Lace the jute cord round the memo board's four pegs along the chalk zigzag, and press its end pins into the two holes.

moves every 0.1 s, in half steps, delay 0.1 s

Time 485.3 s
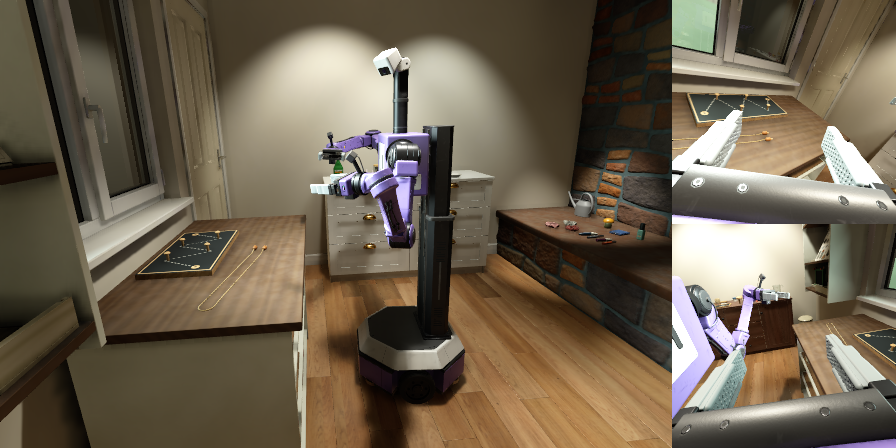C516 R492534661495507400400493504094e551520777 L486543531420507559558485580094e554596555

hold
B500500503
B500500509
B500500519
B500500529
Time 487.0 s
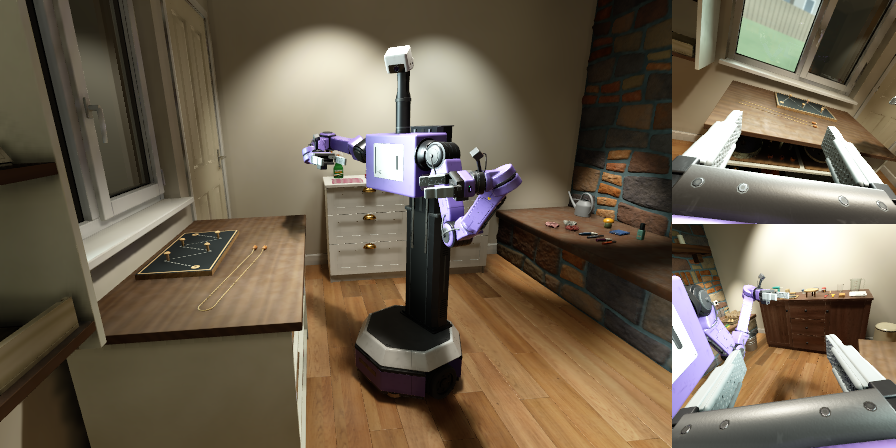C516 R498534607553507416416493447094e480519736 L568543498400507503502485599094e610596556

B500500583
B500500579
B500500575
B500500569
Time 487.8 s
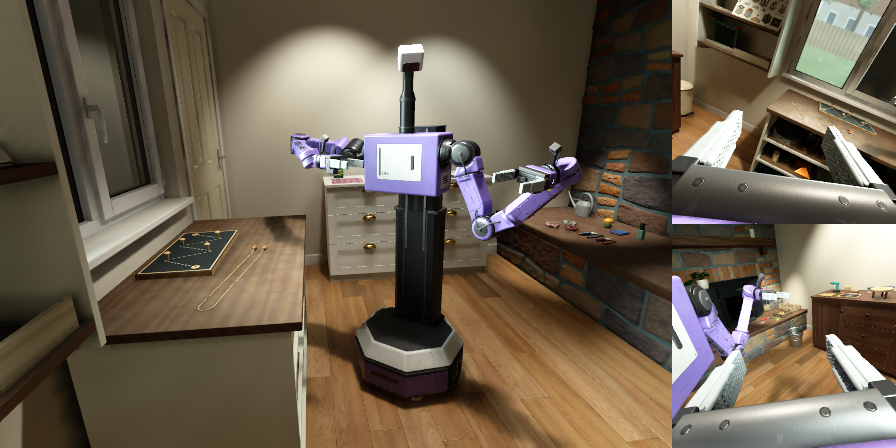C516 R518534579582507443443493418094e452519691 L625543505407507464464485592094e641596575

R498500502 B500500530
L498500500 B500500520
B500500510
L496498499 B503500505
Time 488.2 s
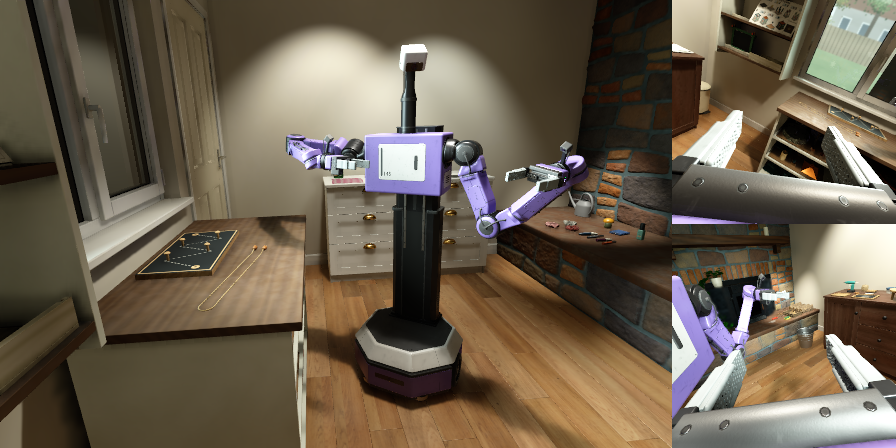C516 R522534575585507448448493415094e449519682 L634543508409507458458485589094e645596579

B510500507
R498500500 B520500514
B530501522
R497502493 L499504494 B540501530
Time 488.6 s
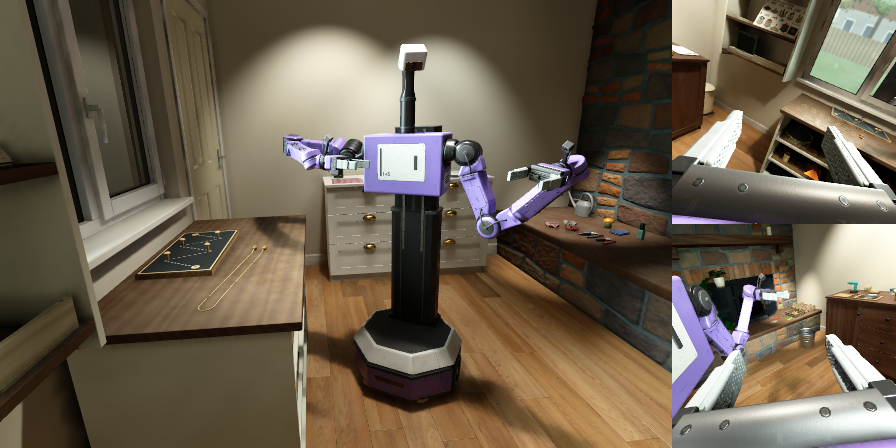C516 R521534567587507451451493413094e444520672 L635542504411507455455485588094e644596575

B549502536
B556502540
L500502498 B562503545
B566503548
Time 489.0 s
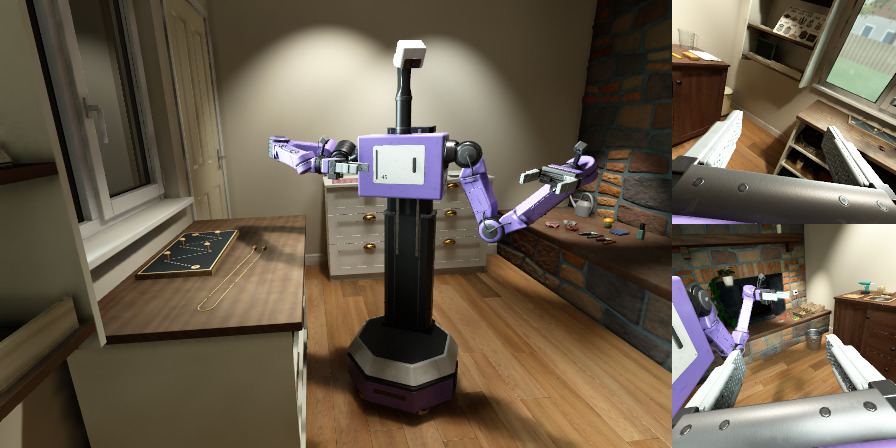C516 R521534541592507461462493408094e432519636 L641543491417507445445485582094e642596563

B570503551
R502500498 B572503551
B572504553
B571504552
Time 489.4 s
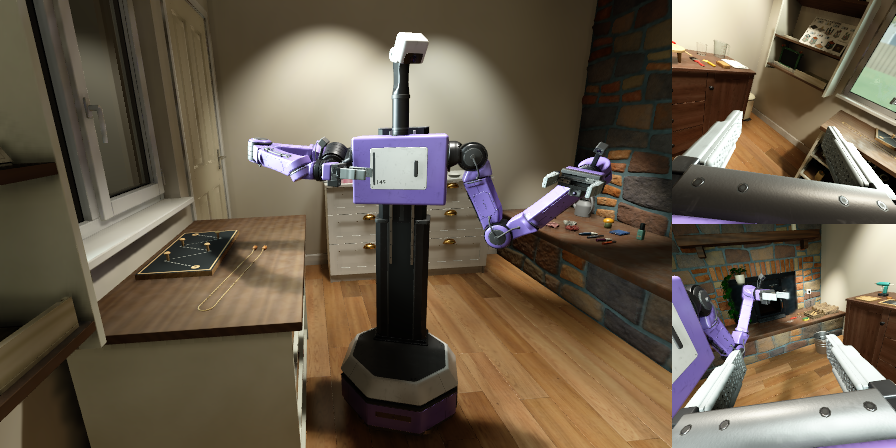C516 R524534506597507476476493403094e423519587 L650543475426507433433485573094e641596547

B568503549
B563503544
B557503542
B551502537
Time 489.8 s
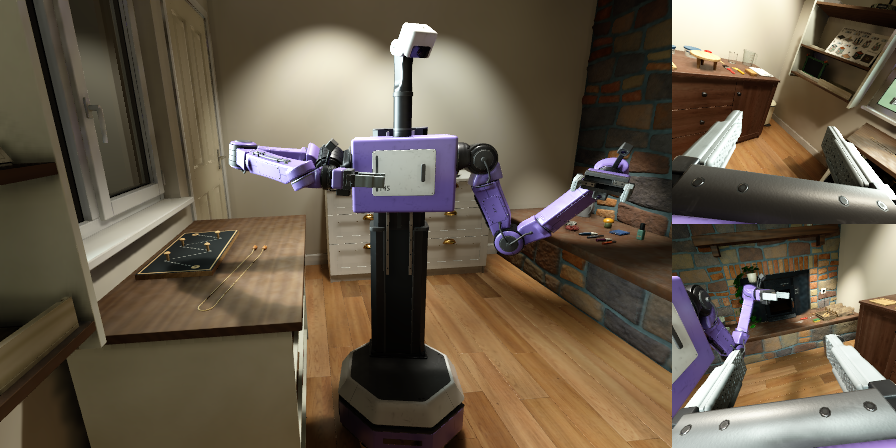C516 R532534475599507489490493401094e420519542 L661543462436507424424485563094e642596532

B543501529
B534501523
B524501518
R499498506 L499498504 B513501510
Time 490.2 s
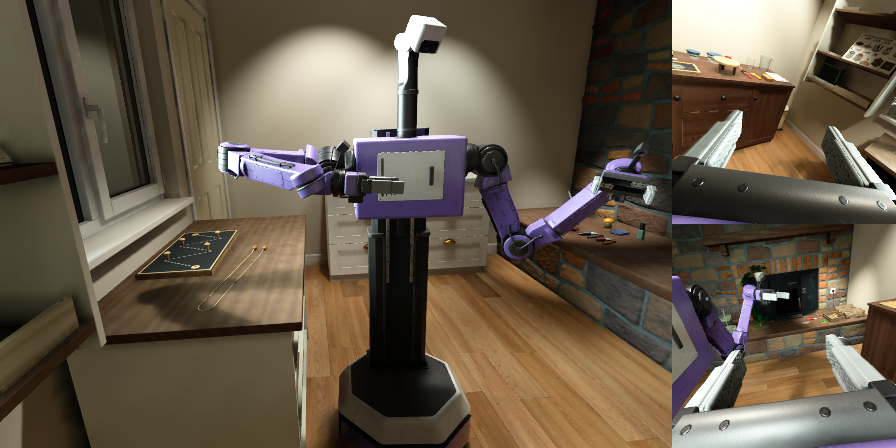C516 R538534460600507496497493400094e421519521 L667543455441507420420485557094e643596525

B504501502
B500501494
B501500485
B503500475
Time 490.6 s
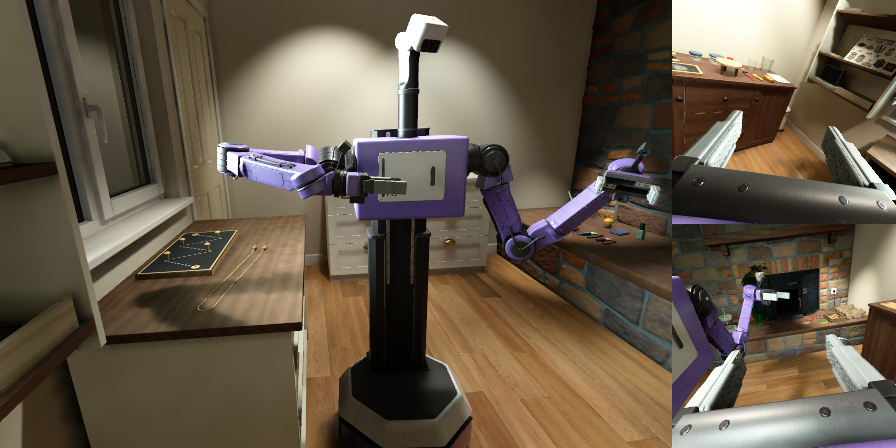C516 R537534459600507495495493400094e421519518 L667543453440507420420485558094e643596521

L497500495 B504500466
B505500457
R498500502 B505500449
L498500500 B506500442
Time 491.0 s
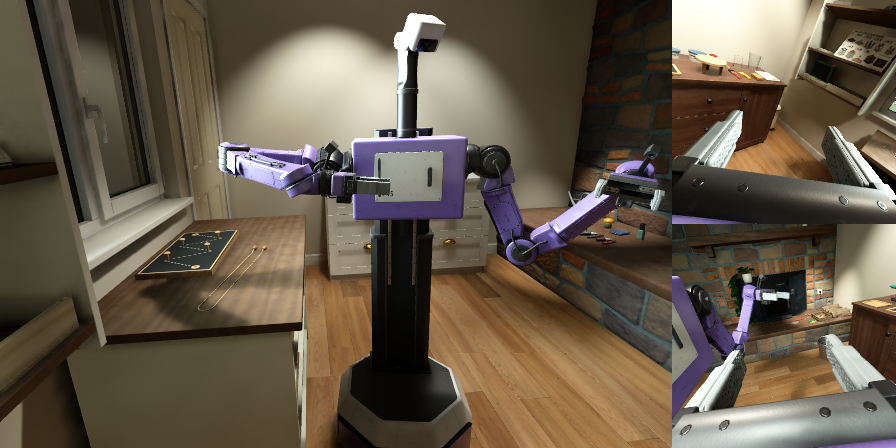C516 R527534459598507483484493402094e419520532 L654543438431507428427485567094e639596509

B507500435
R498500500 L498500498 B508500429
B508500423
B509500419
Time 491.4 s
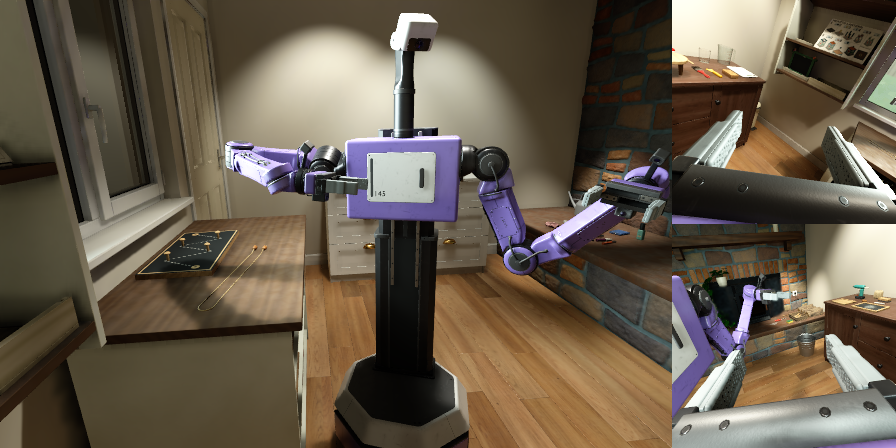C516 R510534463593507465465493407094e418520556 L631543417419507442442485580094e629596490

B509500416
B509500413
B509500411
L500500500 B510500411
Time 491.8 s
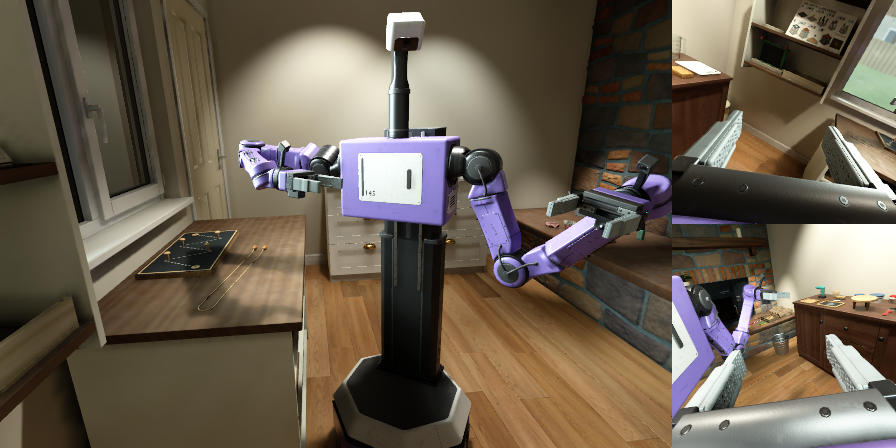C516 R491534473582507443444493418094e424520585 L597543399407507464463485592094e613596470

B510500412
B510500413
B509500415
B509500419
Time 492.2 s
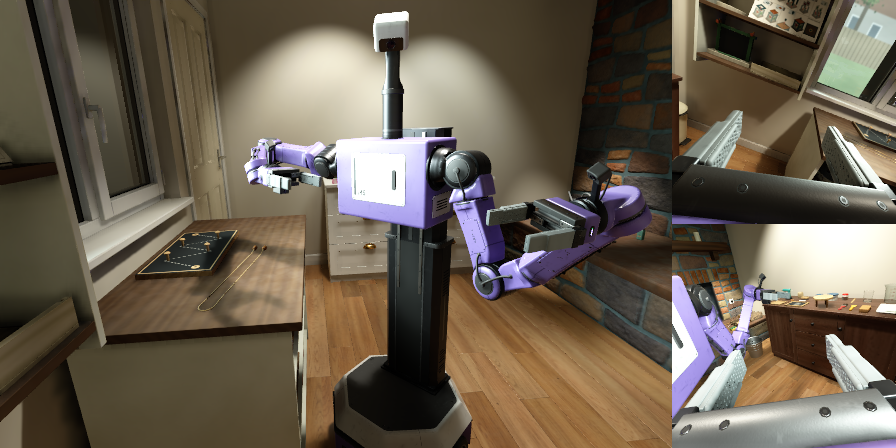C516 R474534487566507425425493434094e437520612 L560543389401507487486485598094e593596454

B508500424
B508500430
B507500436
L502500500 B506500444
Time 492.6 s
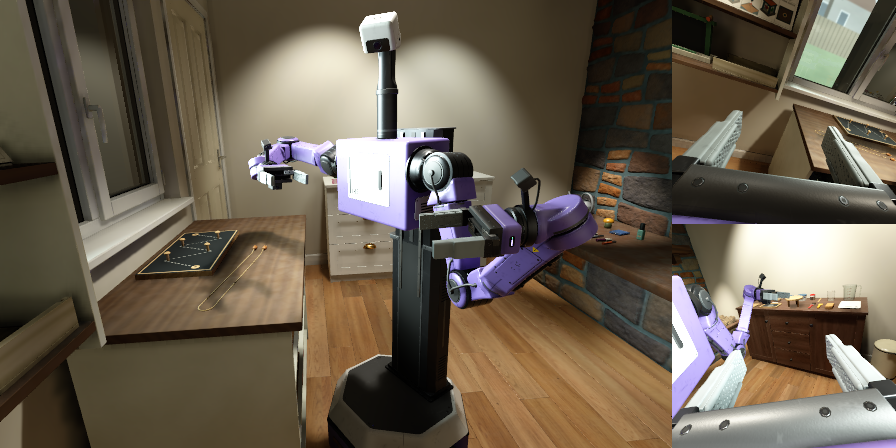C516 R465534500551507415415493448094e448520627 L531543388400507505504485599094e577596447

B505500452
B505500461
B504500469
R500500498 L502500498 B503500478
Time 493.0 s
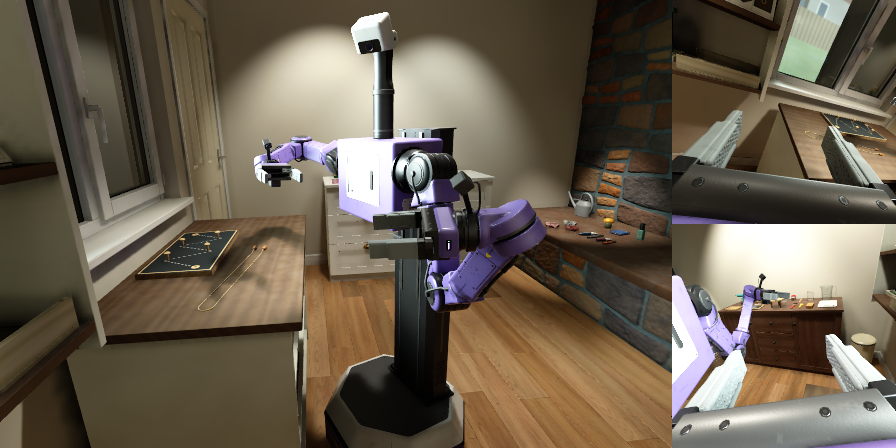C516 R459534511539507408408493461094e463520641 L509543391402507519518485597094e561596442

B502500488
R502498498 L504500499
hold
hold
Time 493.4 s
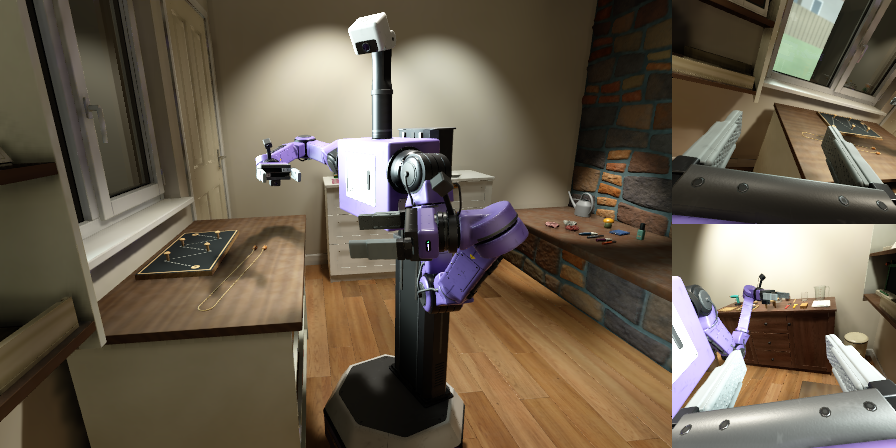C516 R458534512537507407407493463094e465520642 L506543392403507521520485597094e558596441

hold
hold
R497502503501498504500
R496506509502494511500
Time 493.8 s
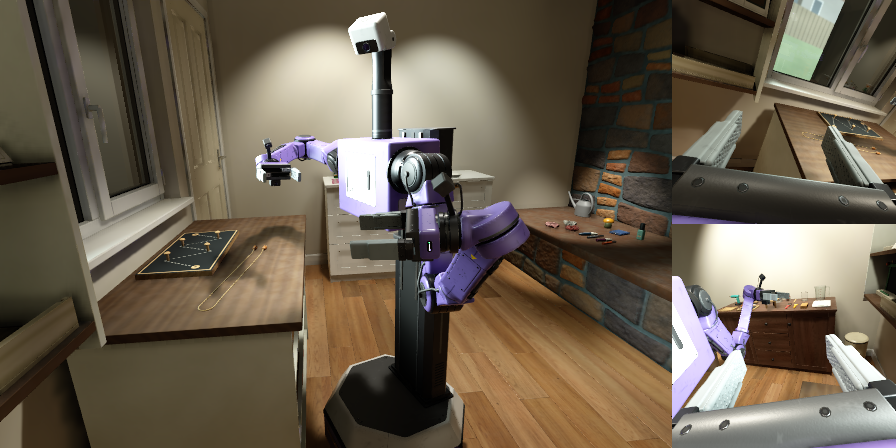C516 R458534512537508407408493462094e464520642 L506543392402507521520485597094e559596441

R490514518504488519500e498502498
R484520525504482528500e497498497
R479524530507478532500e493492494
R481526533507476534500e492480490
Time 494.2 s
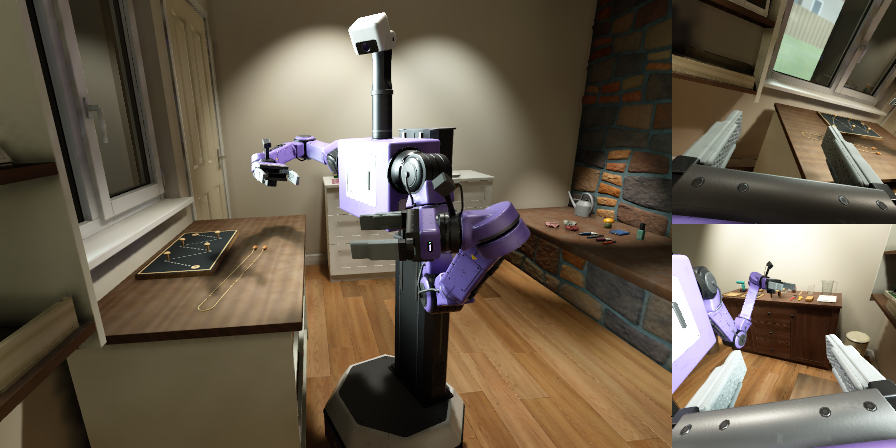C516 R455537516544516412414480453094e464519642 L506543391402507521520485597094e559596441

R480526535509474535500e492480492
R480526535508474537500e490474488
R480526535509472535500
R480528535507470532500
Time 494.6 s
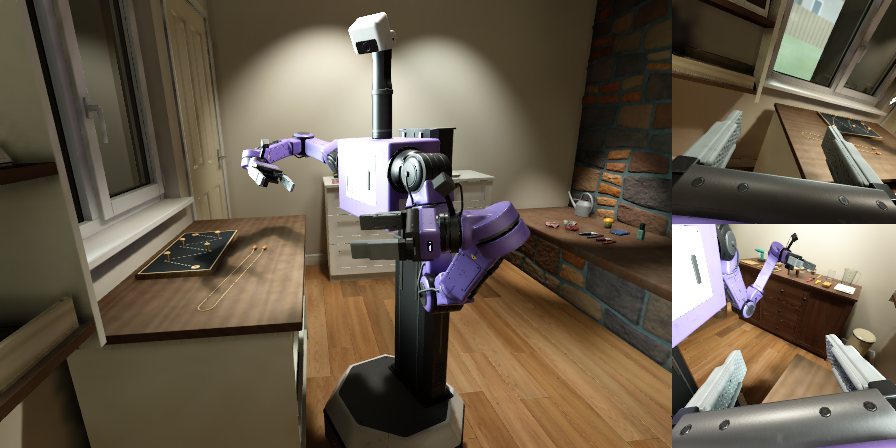C516 R452542522551530420427467441094e463517640 L506543391402507521520485597094e559596441

R480530537508468530500 L498500500
R478530536508468530500
R478530536510468531500
R478530536510466529500
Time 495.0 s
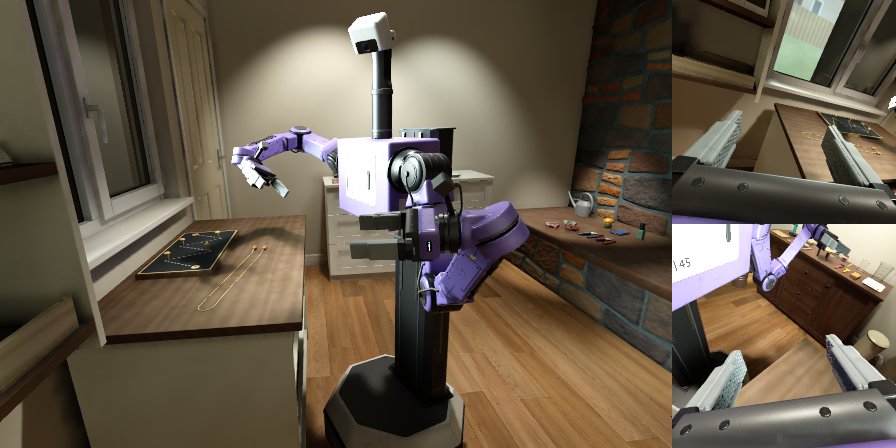C516 R448548529559546434450457425094e459509636 L506543391402507521520485597094e558596441

R480530537511466527500
R480530537509464524500
R478530536509464524500
R477530538509462523500
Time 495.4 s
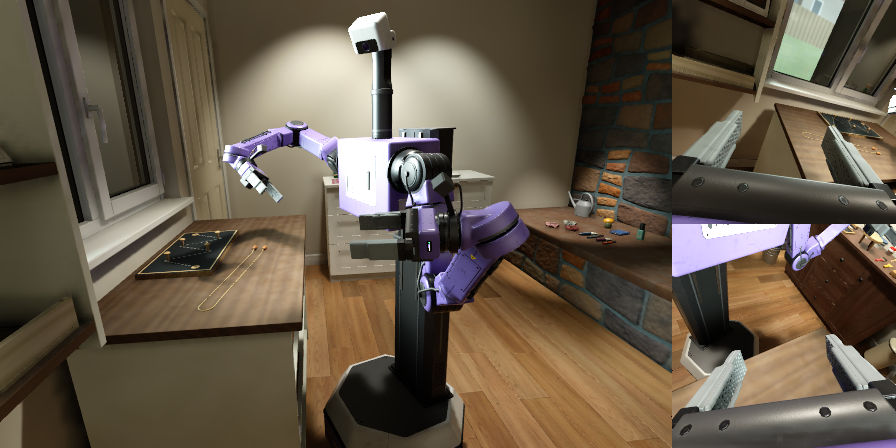C516 R444553536564559451475455414094e456504630 L506543391402507521520485597094e558596441

R477532538511462523500
R477532538512462521500
R477534538512462521500
R475534538510460519500
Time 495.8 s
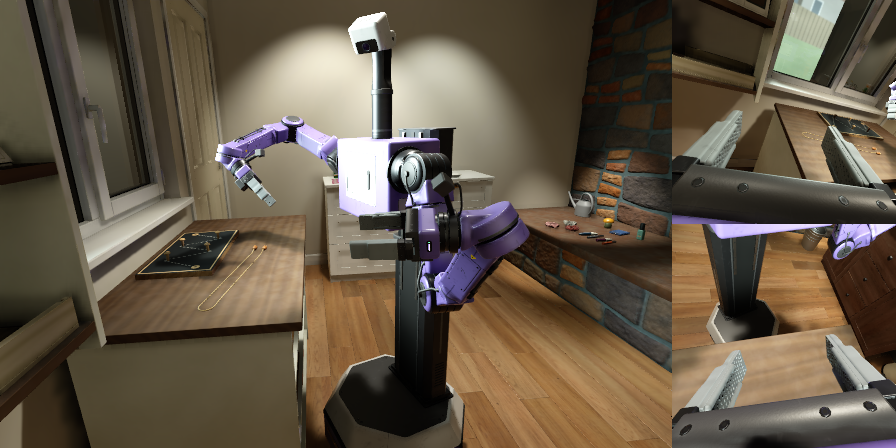C516 R440558542565569468499459409094e454501626 L506543391402507521520485597094e558596441

R475534538511460517500
R475534538513460515500
R475534538513460515500
R475534538514458513500
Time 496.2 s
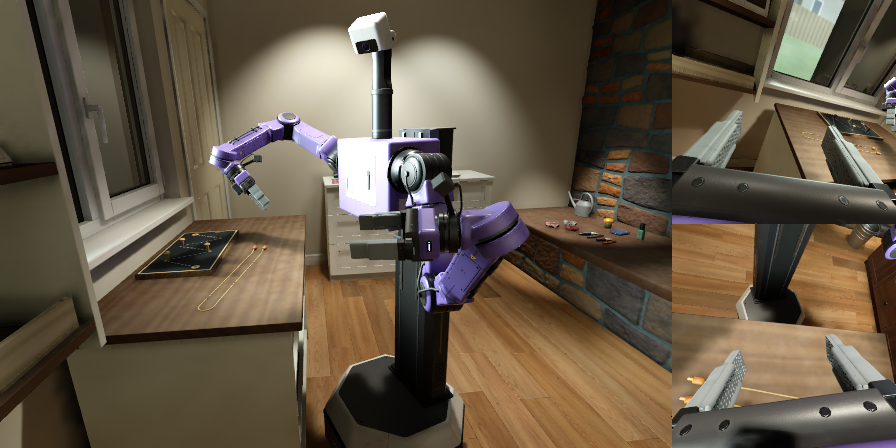C516 R435565550562578492529468410094e450497618 L506543391402507521520485597094e558596441

R475534538514458511500
R475534540514458511500
R473536539514460511500
R473536539514460509500
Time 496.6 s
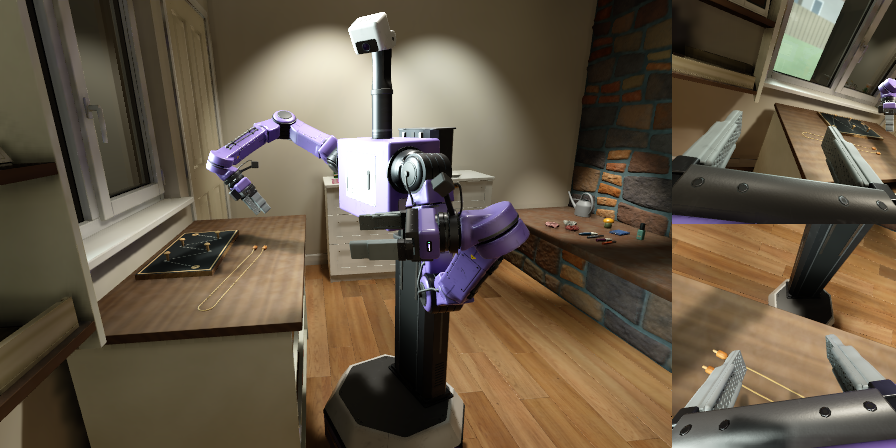C516 R431572557555582515554478419094e447496612 L506543391402507521520485597094e558596441

R473536537515458507500e483510474
R473536537515458505500
R473536537517458506500
R472534537517460506500
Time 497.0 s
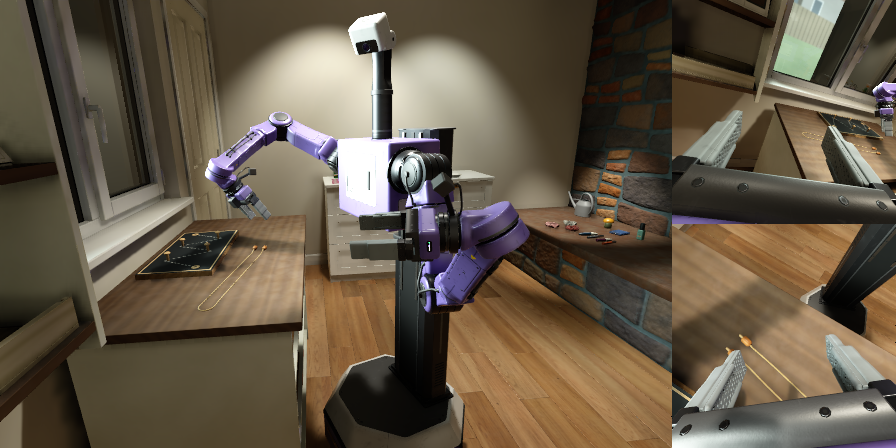C516 R426578564546582536574487434094e444498607 L506543391402507521520485597094e558596441

R472534537518458504500
R472536537518460502500
R472536537518460502500e483522482
R472536537520460502500e483524482
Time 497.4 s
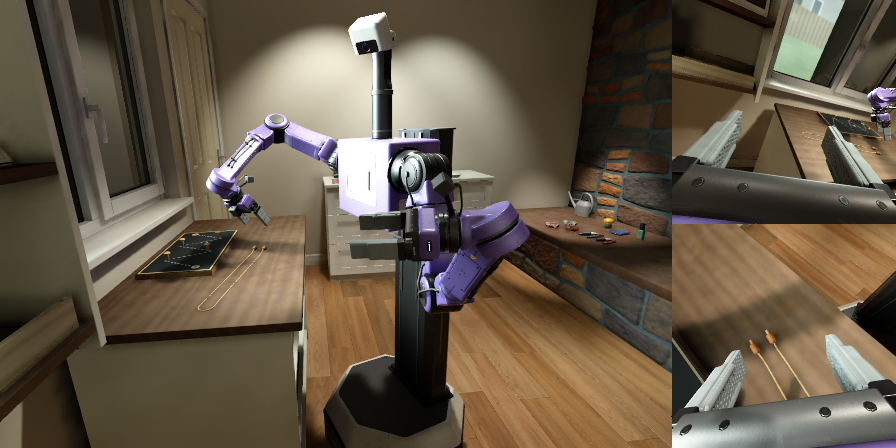C516 R421585571533577555589495454094e441501603 L506543391402507521520485597094e558596441

R472536535520460500500e483526482
R472536535520460500500
R473532531518464500500
R478526528516468499500
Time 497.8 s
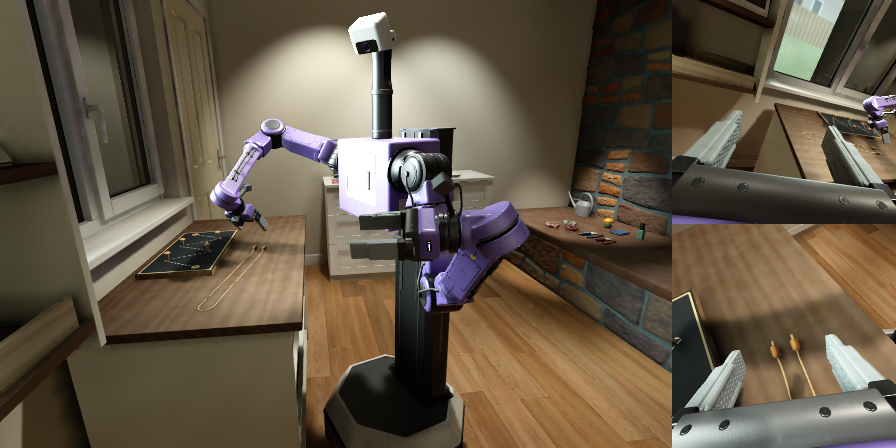C516 R416591577517569570597499477094e438505599 L506543391402507521520485597094e558596441

R483518521513476499500
R489514512508484500500
hold
R498502502
